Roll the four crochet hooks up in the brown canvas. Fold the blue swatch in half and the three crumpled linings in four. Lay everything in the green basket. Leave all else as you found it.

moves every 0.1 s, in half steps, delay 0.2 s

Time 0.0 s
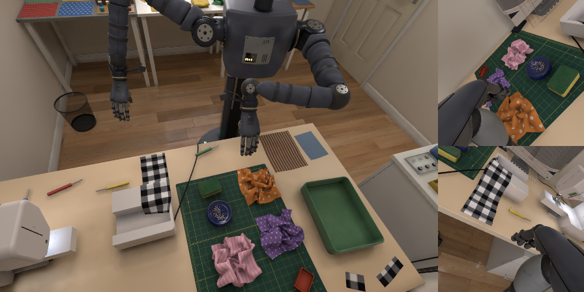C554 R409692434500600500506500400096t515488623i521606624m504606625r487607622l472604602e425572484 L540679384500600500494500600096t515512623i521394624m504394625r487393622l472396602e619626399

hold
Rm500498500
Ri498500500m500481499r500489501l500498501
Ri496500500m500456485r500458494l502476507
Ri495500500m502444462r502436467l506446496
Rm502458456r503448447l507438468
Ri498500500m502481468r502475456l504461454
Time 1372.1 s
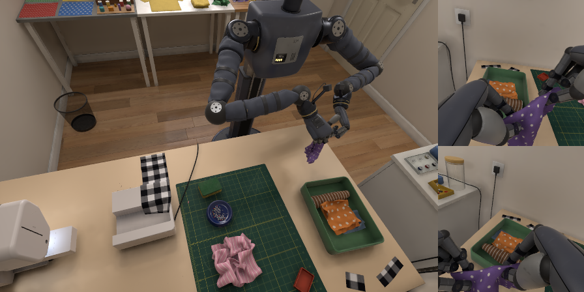C554 R621666381545589505538486409000t513536625i517549625m506545563r490543556l478542551e512646392 L633675393440568458447506585000t515464625i517447626m507456574r490460566l479461559e710651488

Lt501483495i502513495m500500498r500500499l500499499
Lt503476491i504521491m500500497r500500497l501500497
Lt503473489i505526488m500500497
Li505526488m500500497r500500497l501499497
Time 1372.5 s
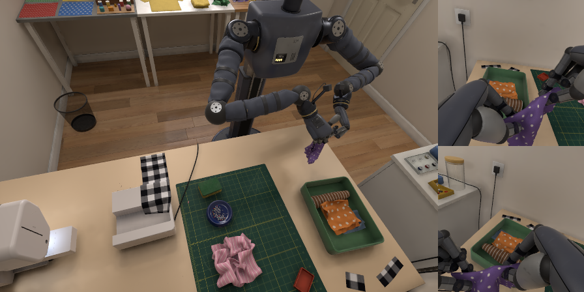C554 R621666381545589505538486409000t513536625i517549625m506545563r490543556l478542551e512646392 L633675393440568458447506585000t514463625i516447626m507456573r490460565l479461559e710651488

Lm500500497r500500497l501500497
Lm500500497
Lm500500497r500500497l500500498
Lm500500497r500499497l500500498
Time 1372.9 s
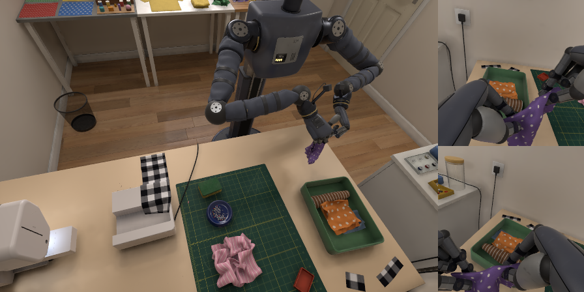C554 R621666381545589505538486409000t513536625i517549625m506545563r490543556l478542551e512646392 L633675393440568458447506585000t514463625i517448626m507456569r490460561l479460555e710651488

Lm500500497
Lm500500497r500499498l500499498
Lm500500497r500499498
Lm500499498
R501500497 L503498496499502498500r500499499l500499499
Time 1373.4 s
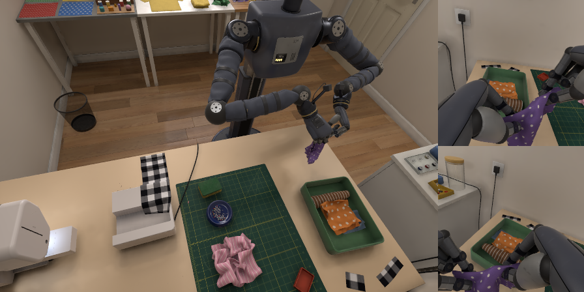C554 R621666381545589505538486409000t513536625i517549625m506545563r490543556l478542551e512646392 L633675393440568458447506585000t514463625i517448626m507456564r490459557l479460552e710651488

R503498496499500498500 L506494495499506494500m500499499r499499499
R503498496 L509492491498508492500
R503500496497500499500 L510492488498506492500r499499499l500499500
R503500494 L511492487498506492500
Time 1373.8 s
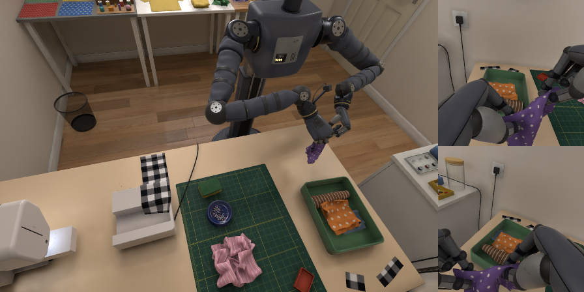C554 R622666381545589505538486409000t513536625i517549625m506545563r490543556l478542551e512646392 L634674393441570459450508586000t514463625i517448626m507455563r490458556l478459551e710650487

R504500491497500499500 L512490485497508490500
R505500488497500499500 L512492485499510489500
R507500487497500499500 L513492482499510489500
R507500487497500499500 L514492479498510488500
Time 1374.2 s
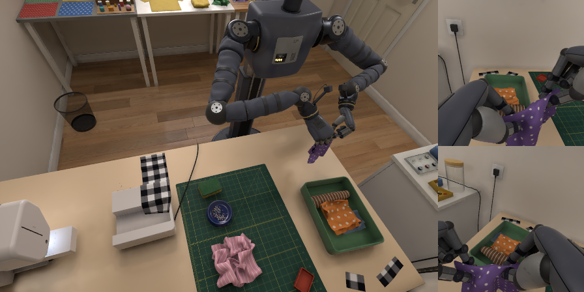C554 R623666379546589503538484409000t513536625i517549625m506545563r490543556l478542551e512646392 L637672389444573462457513589000t514463625i517448626m507455563r489457556l478458551e711646485

R508498485497500499500 L513490477498510488500
R509498482496500500500 L512488476496510488500
R509500482 L514490475496510488500
R509500482497500499500e505494497 L515490472498510488500
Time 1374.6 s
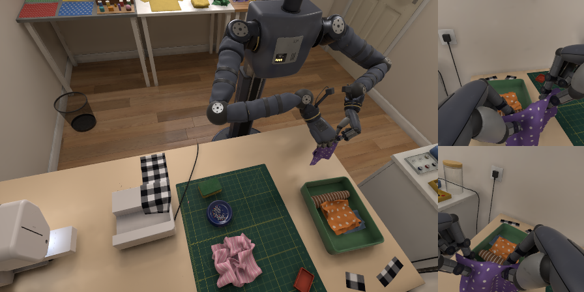C554 R625666375546589501538481409000t513536625i517549625m506545563r490543556l478542551e514646391 L640671384448578465465518592000t514463625i517448626m507455563r489457556l478458551e712643482

R510500481495500498500e505494497 L516490469497510486500
R512500476492500497500e508498498 L516490467495510487500
R514500470492500497500e508500498 L517492464495508487500
R516500465492500497500 L520490460494508485500
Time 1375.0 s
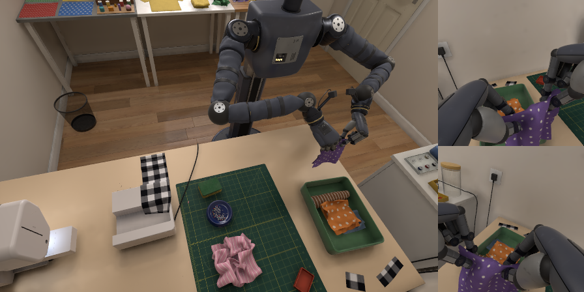C554 R627666371547588498538478410000t513536625i517549625m506545563r490543556l478542551e515645391 L643669378453582466474524594000t514463625i517448626m507455563r489457556l478458551e712640478

R517500464492500497500 L520490456493508486500
R518500461492500497500 L521492453493506486500e496484471
R519498459492500497500 L520492451494506485500e494486467
R519500454491500496500 L520490451494508485500e492488468
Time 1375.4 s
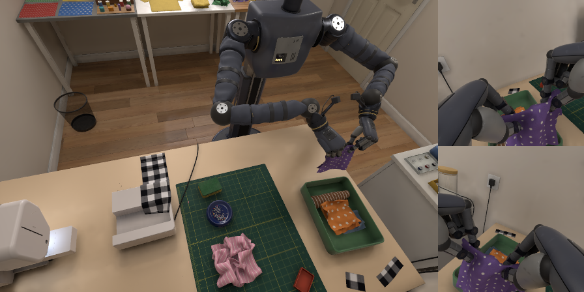C554 R631666363548588493538472412000t513536625i517549625m506545563r490543556l478542551e518645390 L648667368460585465482530594000t514463625i517448626m507455563r489457556l478458551e712638473

R519500454491502496500 L517494451494508485500e492490468
R517500455490502498500 L517496451494506488500
R515498456490500498500 L516498453491504491500
R515498456489500497500 L517498455490500494500
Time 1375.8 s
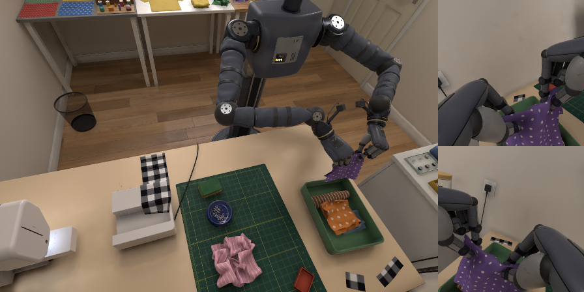C554 R635666353549586487537466414000t513536625i517549625m506545563r490543556l478542551e522645390 L652666357467587463491536593000t515463625i517448626m507455563r489457556l478458551e710635465

R515500456489500497500 L517500455491500496500
R515502456489500497500e517496498 L516498453489500497500
R514500454489500497500 L514500454490500498500
R514500454491500496500 L515500456490500498500
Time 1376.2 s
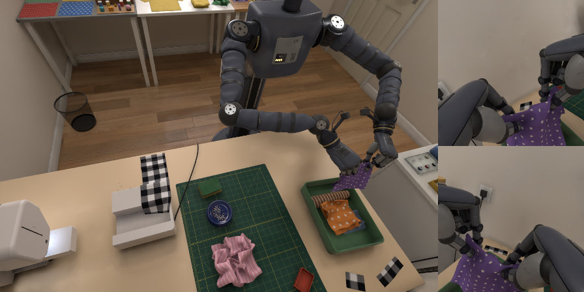C554 R638666343551584481537459417000t513536625i517549625m506545563r490543556l478542551e525644389 L655666347470585458493542590000t515463625i517448626m507455563r489457556l478458551e707636460

R513500455491500496500 L515500456489498497500
R514500457490500498500 L514498457489498497500
R512500458490502498500 L513498460490500498500
R513498460492502497500 L511498460492500497500
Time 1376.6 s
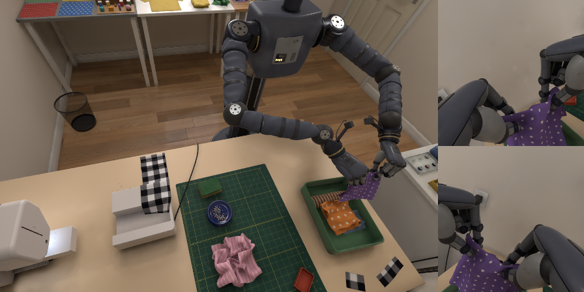C554 R641666334553582476536453419000t513536625i517549625m506545563r490543556l478542551e529644389 L658666338471583452493548587000t515463625i517448626m507455563r489457556l478458551e705637456

R509500461492500497500 L511500460492500497500
R509498461492500497500 L512500462493500499500
R508500464495500498500e521490498 L510500463495500498500
R509500466495500498500e523486497 L511498465495498498500
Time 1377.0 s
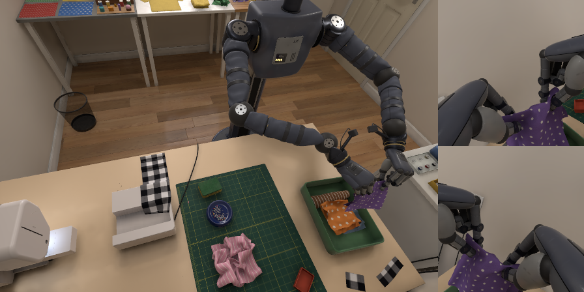C554 R643666324554579470535447423000t513536625i517549625m506545563r490543556l478542551e535644389 L661666329472580447494554584000t515463625i517448626m507455563r489457556l478458551e700637450

R508500467495500498500 L508498469495500498500
R508500469495500498500 L508500469495500498500
R508500471495502498500 L508498469495500498500
R508500471495502498500 L508502471495500498500
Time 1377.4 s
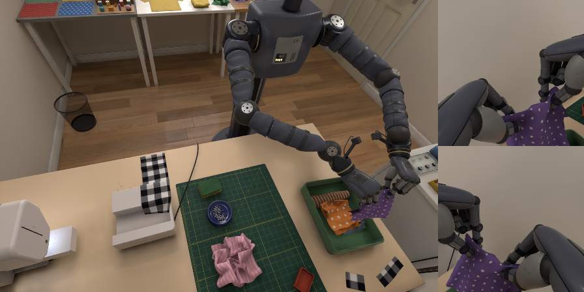C554 R645666317555577468535444424000t513536625i517549625m506545563r490543556l478542551e539641389 L663666322473579444495556582000t515463625i517448626m507455563r489457556l478458551e697636446

R507500474495500498500 L508500476
R506500477495500498500 L506500477497500499500
R505500479 L507498478495498498500
R505498479497500499500 L505500479
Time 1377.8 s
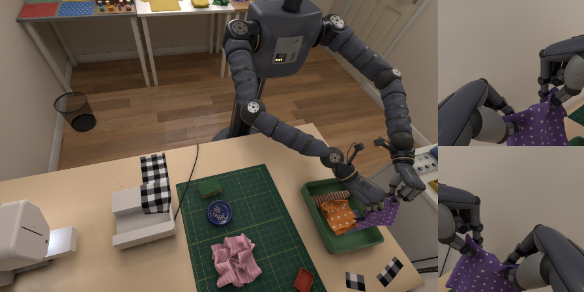C554 R647666310555575465534441427000t513536625i517549625m506545563r490543556l478542551e545640389 L664666315474577442496559580000t515463625i517448626m507455563r489457556l478458551e693631439

R504498482497500499500 L507500483497500499500
R503500489497500499500 L503496489
L501498497
hold
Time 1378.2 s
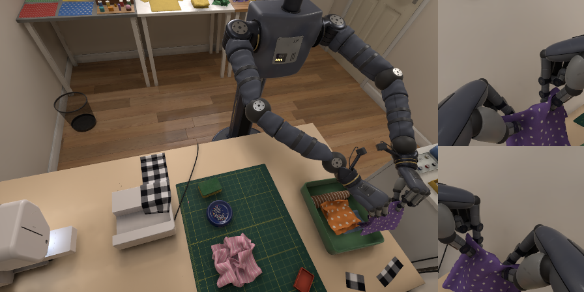C554 R648666307556574464534439428000t513536625i517549625m506545563r490543556l478542551e549639390 L665666311474576440496561579000t515463625i517448626m507455563r489457556l478458551e690629436

hold
hold
L500502500
R498508501e497508499 L500510500e500510500
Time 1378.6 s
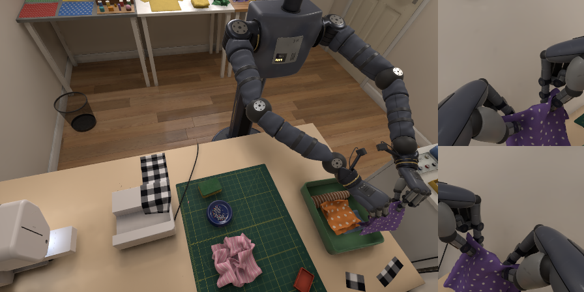C554 R648666307556574463534439428000t513536625i517549625m506545563r490543556l478542551e549639390 L665665311475576440496561579000t515463625i517448626m507455563r489457556l478458551e690629436

R498522501e497522499 L500522500e500524500
R500538500e500538500 L500538500e500540500
R499550498e504548503 L500550500e500548500
R500554500e504548503 L500552500e498548501
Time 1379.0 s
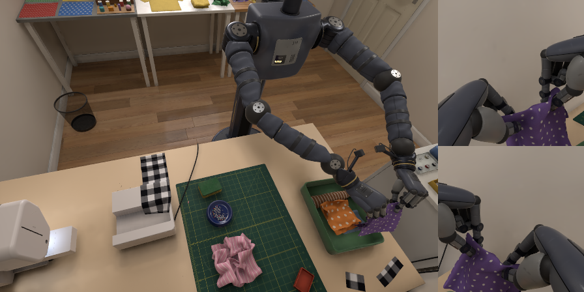C554 R648671307556574463534439428000t513536625i517549625m506545563r490543556l478542551e549644390 L665670311475576440496561579000t515463625i517448626m507455563r489457556l478458551e690633436

R500544500e501544502 L500542500e500542500
R500542500e501544502 L500542500e500542500
R500542500e500544500 L501542502e500544500
R500544500e500544500 L500544500e500546500
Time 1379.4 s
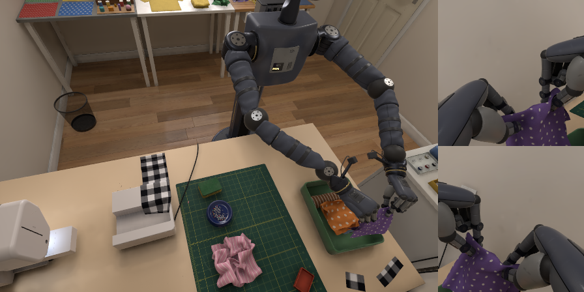C554 R648680307556574463533439428000t513536625i517549625m506545563r490543556l478542551e550651390 L665679311474576440496561579000t515463625i517448626m507455563r489457556l478458551e690641436

R500542500e500542500 L500542500e500544500
R500534500e497538499 L500534500e503538501
R498518501e495526496 L498518501e505526502
Re496510497 Le505510502
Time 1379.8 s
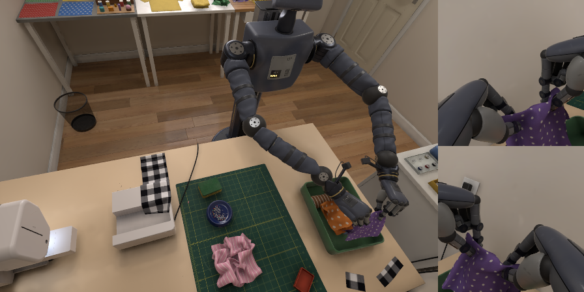C554 R648691306556574463534439428000t513536625i517549625m506545563r490543556l478542551e550663390 L665690311474576440496561579000t515463625i517448626m507455563r489457556l478458551e690653436

L501498502
L501500502
hold
R500502500
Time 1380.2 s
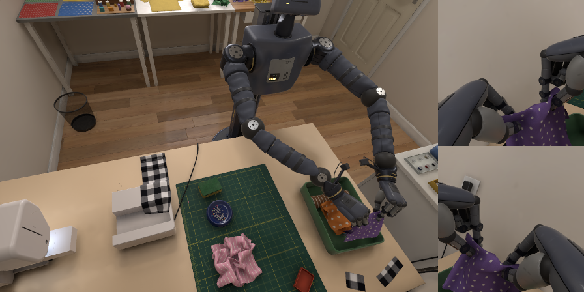C554 R648691307556574463534439428000t513536625i517549625m506545563r490543556l478542551e549664390 L665690311475576440496561579000t515463625i517448626m507455563r489457556l478458551e690654436

hold
hold
hold
hold
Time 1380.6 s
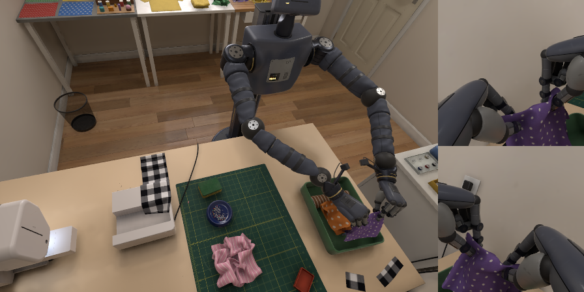C554 R648691307556574463533439428000t513536625i517549625m506545563r490543556l478542551e549664390 L665690311475576440496561579000t515463625i517448626m507455563r489457556l478458551e690654436

hold
hold
R500500500
hold
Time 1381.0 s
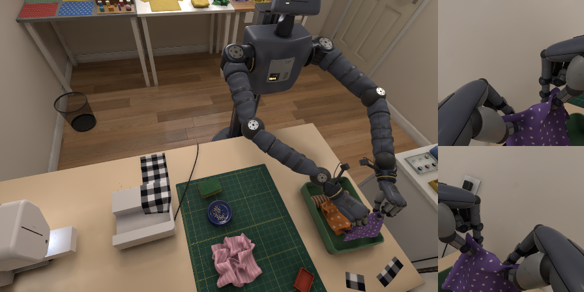C554 R648691307556574463534439428000t513536625i517549625m506545563r490543556l478542551e549664390 L665690311474576440496561579000t515463625i517448626m507455563r489457556l478458551e690654436

hold
R501500497 L501502497
R503502492497500499500 L503504494497500499500
R503504489 L504506491
R503506489497500499500 L504508491497500499500
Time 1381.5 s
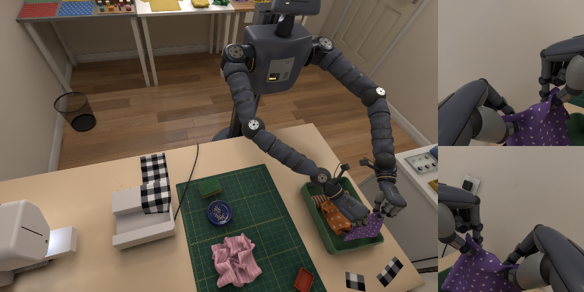C554 R648691306556574463533439428000t513536625i517549625m506545563r490543556l478542551e550664390 L666691311475575439496562578000t515463625i517448626m507455563r489457556l478458551e689653435

R505504488 L505506488497500499500
R503506489497500499500 L506510490497500499500
R504506491495500498500 L504510491496500500500
R501508493 L503512494495500498500e490520498
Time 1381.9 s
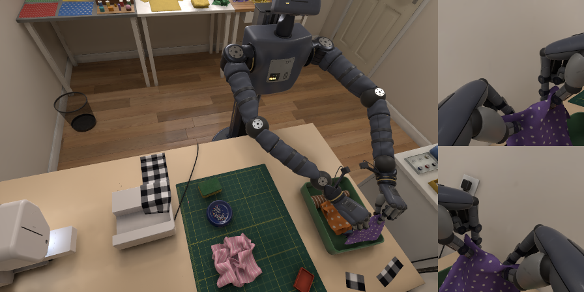C554 R649692304556573462533438429000t513536625i517549625m506545563r490543556l478542551e553664391 L667692309475574438496563577000t515463625i517448626m507455563r489457556l478458551e687652433

R503510496497500499500 L503514496
R502508499497500499500 L502514499
R500512500497502499500 L500514500497500499500
R500514500 L501518502
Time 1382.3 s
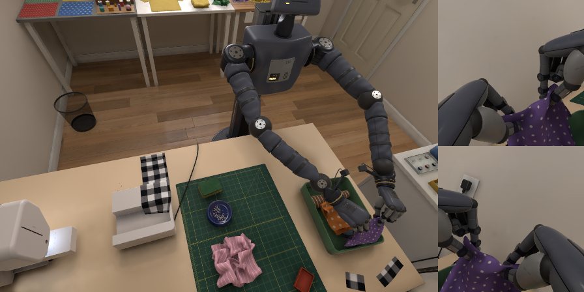C554 R650694302557572460533435431000t513536625i517549625m506545563r490543556l478542551e558666393 L667695307475573436497565576000t515463625i517448626m507455563r489457556l478458551e685655432

R501516502497500499500 L501518502
R500512500 L502514499498500501500
R499512503 L501512502
R498508505503500501500 L498510505
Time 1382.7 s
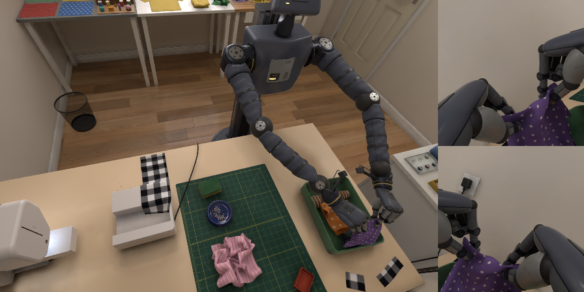C554 R650697302557571458532434432000t513536625i517549625m506545563r490543556l478542551e560668395 L668699307475572435497566575000t515463625i517448626m507455563r489457556l478458551e683657432

R497506508 L497508511503500501500
R496502513503500501500 L496506513504500500500
R494504519503500501500 L496504518504500500500
R493504522503500501500 L494504523504500500500
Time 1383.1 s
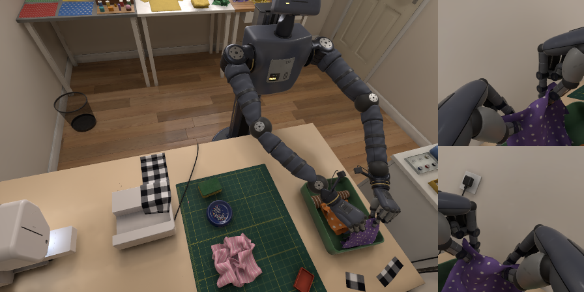C554 R650699304557572460533435431000t513536625i517549625m506545563r490543556l478542551e557670395 L667701309475573436497565576000t515463625i517448626m507455563r489457556l478458551e685659433

R493506522505500502500 L494504523504500503500
R495504521505500502500 L495504521504500503500
R494506519505500502500 L494504519505500502500
R494510519505500502500e478500493 L494506519507500501500
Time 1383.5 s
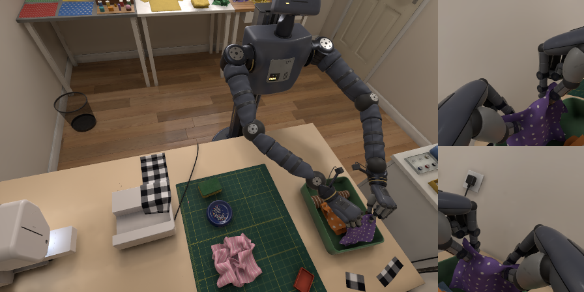C554 R648700309556573462533438429000t513536625i517549625m506545563r490543556l478542551e551673394 L666702314475575438496563578000t515463625i517448626m507455563r489457556l478458551e689664438

R494510519507500501500e480496492 L494508519507500501500
R496510518508500503500e484498495 L494510519505500502500
R496512518508500503500 L496510518506500503500
R496510518507500501500 L496510518508500503500
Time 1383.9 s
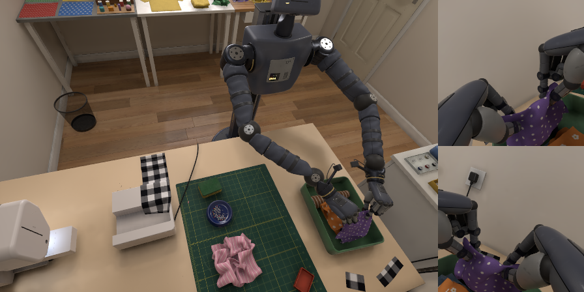C554 R647702313555576465534442426000t513536625i517549625m506545563r490543556l478542551e547673393 L665704318474577442495559581000t515463625i517448626m507455563r489457556l478458551e691667442

R495512516507500501500 L495508516507500501500
R494512514506498503500 L495510516507500501500
R495512516506498503500 L495510516506500503500
R496510513508500503500 L497512515506500503500
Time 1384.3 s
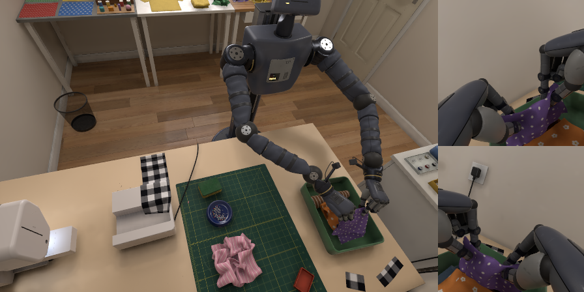C554 R646705317554578470535446423000t513536625i517549625m506545563r490543556l478542551e544674393 L664706322473580446494554584000t515463625i517448626m507455563r489457556l478458551e693668444

R497512515508500503500 L496512513508500503500
R496512513507500501500 L496512513508502503500
R496514513507500501500 L496512513507502501500
R496512513508500503500 L496512513507500501500
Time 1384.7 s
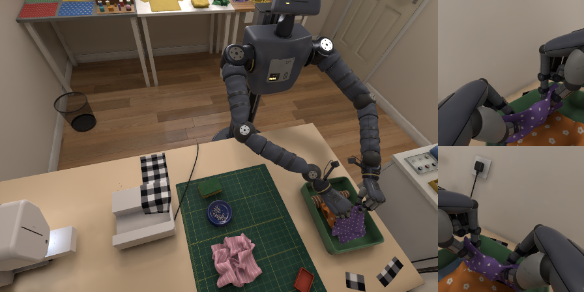C554 R645708320553581474535451420000t513536625i517549625m506545563r490543556l478542551e542674393 L663709325471582451494550587000t514463625i517448626m507455563r489457556l478458551e694668446

R497512511506500503500 L496512513508500503500
R497512511505500502500 L498512513507500501500
R498512513507500501500 L497510511507500501500
R496512513507500501500 L497510511505500502500
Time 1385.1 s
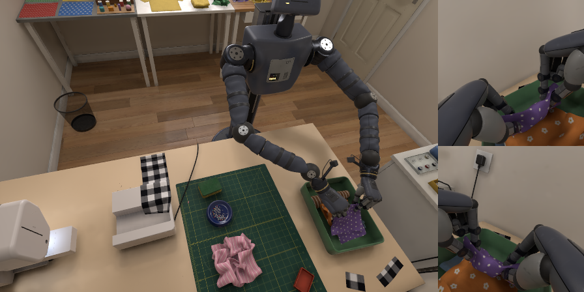C554 R645711322552583478536455418000t513536625i517549625m506545563r490543556l478542551e541675393 L662712328471584455493545589000t514463625i517448626m507455563r489457556l478458551e695668447

R495512512506500503500 L498510513505500502500
R497512511506500503500 L498512513507500501500
R498510510505500502500 L497510511508500503500
R496512509505500502500 L496508509
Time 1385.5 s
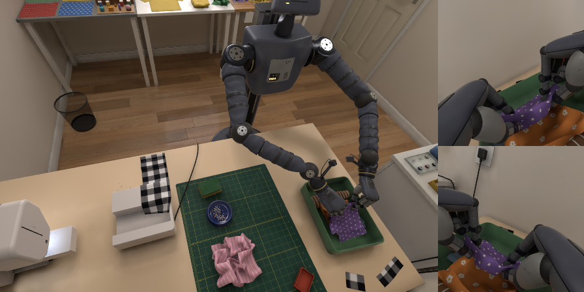C554 R644713325551584482536460416000t513536625i517549625m506545563r490543556l478542551e540675393 L662714330470586459493541591000t514463625i517448626m507455563r489457556l478458551e696668448

R496510509507500501500 L497508508505500502500
R497508508 L497508508505500502500
R498506505503500501500 L499506507
R498506505 L498504505
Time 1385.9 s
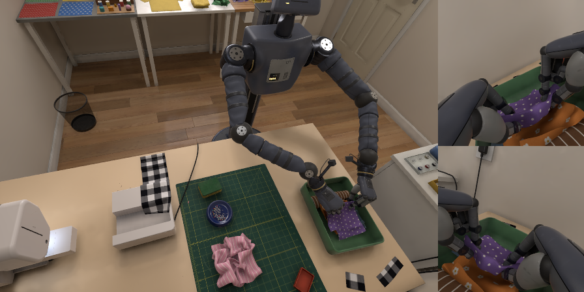C554 R643715327550585485537464414000t513536625i517549625m506545563r490543556l478542551e539675393 L661716332469587463492537593000t514463625i517448626m507455563r489457556l478458551e696668448

R498504505 L498502505
R498504505497500499500 L498504505497500499500
L500504504
R499502503
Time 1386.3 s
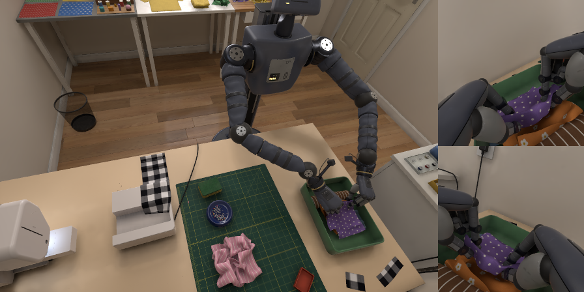C554 R643717328550585485537464414000t513536625i517549625m506545563r490543556l478542551e539676393 L661717333469587462492537593000t514463625i517448626m507455563r489457556l478458551e696669449

L501500502
hold
hold
hold
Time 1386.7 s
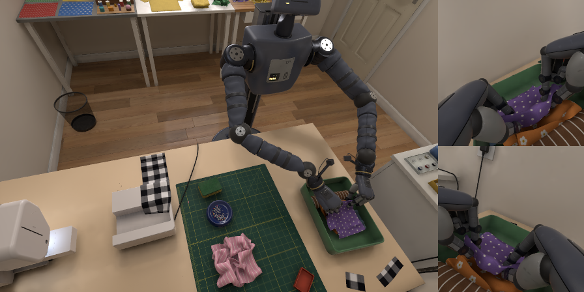C554 R643717328550585485537463414000t513536625i517549625m506545563r490543556l478542551e538677393 L661718334469587462492538592000t514463625i517448626m507455563r489457556l478458551e696670450

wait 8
Rt504524491i504479490 Lt503476490i504523489m500500501
Rt503512495i501493496m500499504r500499502l501499502 Lt502489495i502509496m500501504r500501503l501502502
Rt502494499i498514501m500498508r500498506l500499503 Lt501506499i499489500m500500507r501501504l501503504
Rt502486499i498525501m500499507r500498509l500499505 Lt501515500i498480500m500501510r501502508l501502507
Rt502484500i498524500m500500506r500498507l500499504 Lt500518500i497478499m500501508r500501505l500501506
Ri499515500m500501503r500499505 L498500501t500512500i499486499m500501504
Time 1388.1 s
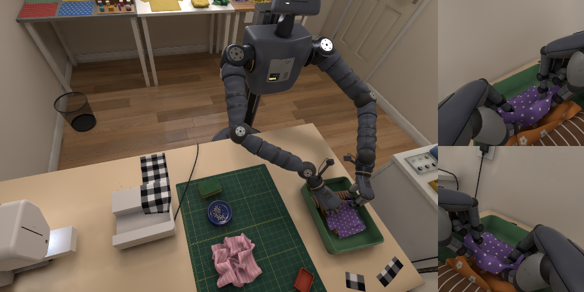C554 R643717328550585485537463414004t515532624i516559625m506543570r490541561l478540554e538677393 L661718334469587462492538592005t515467624i516440626m507456569r490459560l479461555e696670450

Rt500496500i500503500m500500502l500500502 Li500496500m500500502r500500502l500500502
Ri500499500m500500502 Lr500500502
Rl500500502 Lr500500502
Rl501499502 Lt500499500i500501500
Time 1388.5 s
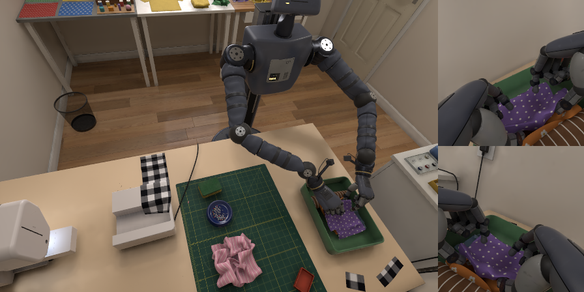C554 R643717328550585485537463414022t515521624i515573625m506544573r490540566l478540558e538677393 L661718334469587462492538592023t515479624i515427626m507456574r490459565l478461559e696670450

Lr500500501
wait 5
L500498500
R497496504 L501496502
R496490505e490492494 L503490505
R491486505 L505486509
R487482505 L506482511
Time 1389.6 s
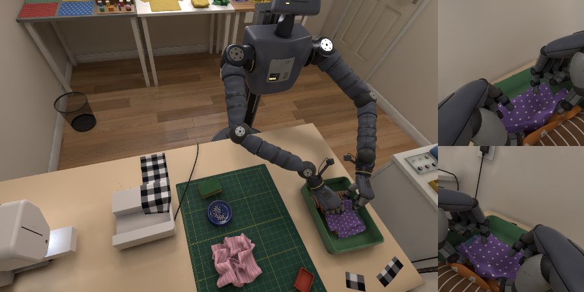C554 R643716329550585485537463414022t515521624i515573625m506544574r490540566l479539559e537677393 L661717334469587462492537592022t515478624i515427626m507456575r490459566l478461559e697670450

R484478508 L507478514
R484474508 L508474516
R484474508 L506472515
R484474508499498503500 L506472515501500497500
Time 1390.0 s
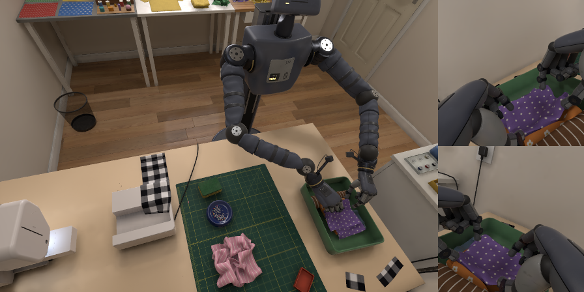C554 R639711330550585485536463414022t515521624i515573625m506544574r490540566l479539559e533675392 L662712337469587462492538592022t515478624i515427626m507456575r490459566l478461559e700668453

R484474508498498505500 L506472515503502496500
R484474508499498507500 L505472513503502496500
R487474509 L505474513503502496500
R487474509500498504500 L506474512
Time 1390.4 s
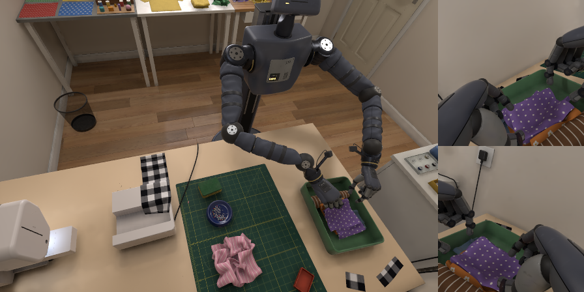C554 R636706332548587485539464415022t515521624i515573625m506544574r490540566l479539559e528672390 L664706340470588463494537593022t515478624i515427626m507456575r490459566l478461559e703665456

R486472507501498506500 L506472512501500497500
R486472507501498506500 L505472513503502496500
R484474508500498504500e484474490 L505472513503502496500
R486474507500498504500 L504472512503502496500
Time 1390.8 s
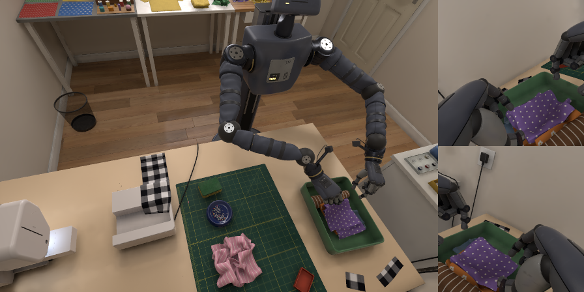C554 R633700334544588486541466415022t515521624i515573625m506544574r490540566l479539559e525669389 L665701343472589464495536593022t515478624i515427626m507456575r490459566l478461559e705662458

R488476506500498504500 L503476510
R489482506 L505482509501500497500
R493486504499500503500 L503486505501500497500
R496490502 L499490503
